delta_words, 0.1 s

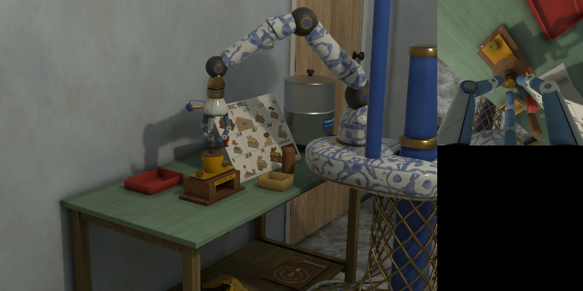R -18 551 2131, -4 100 2, 26 -1 97, 26, tips 0 -21 146, 19 11 147, -18 10 146. Base. Camera 750, 0 26 97, 100 0 0

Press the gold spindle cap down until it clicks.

R left 1 up 8 tipnear 1 ccw 4 tipright 3 close 10t500505500i495497499m503498500 B500500500
